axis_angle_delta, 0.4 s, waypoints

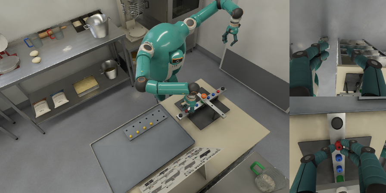R 485 -285 96, -10 1 -99, -98 14 10, 10, tips 0 -13 145, 12 14 146, -12 13 146. L 341 369 220, 1 0 -100, 99 -14 1, 40, tips 0 29 146, 12 -29 146, -12 -28 146. Base. Camera 892 -880 1099, -53 36 -76, 65 75 -10

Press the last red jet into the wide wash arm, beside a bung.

right position: 0.0 -0.1 -0.7; rotation: 0.22 0.97 0.09 0.3; gripper: 0.0; thumb: 0.0 0.9 -0.4; index: 0.0 -1.0 -0.4; middle: 0.0 -0.6 -0.2
left position: 0.0 0.0 0.0; gripper: 4.0; thumb: 0.0 0.0 0.0; index: 0.0 0.0 0.0; middle: 0.0 -0.1 0.1
base: 0.0 0.0 0.0
